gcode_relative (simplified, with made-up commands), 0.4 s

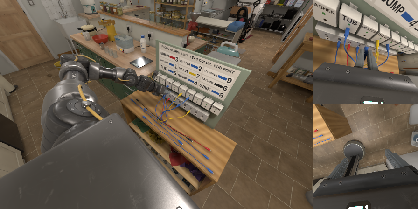R 390 -382 443, 0 0 -100, 0 -100 0, 110. L 559 459 222, 77 -20 -61, 0 -95 31, 11. Base. Head 48 47. Camera 102 60 745, 46 51 -73, 74 -67 0

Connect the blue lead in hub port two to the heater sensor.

T2 G91 G1 X25.5 Y3.7 Z-11.0 A-1.3 B-0.3 C2.8 S0.3
